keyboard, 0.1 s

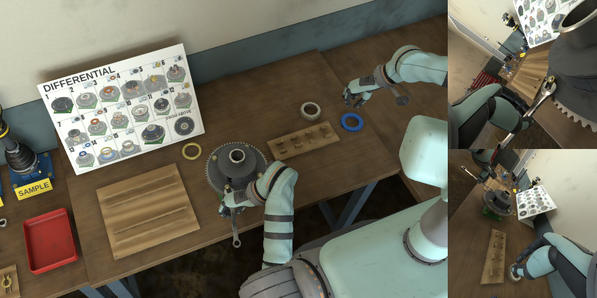R 347 977 741, 0 100 0, -97 0 23, 0, tips 12 30 105, 13 48 106, 5 37 63. L 9 1089 468, -8 99 -9, 99 9 7, 10, tips 14 -27 104, 18 -49 106, 4 -50 105. Base. Camera 1180, -1 85 52, 100 1 0

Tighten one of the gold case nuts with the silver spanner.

L> x10
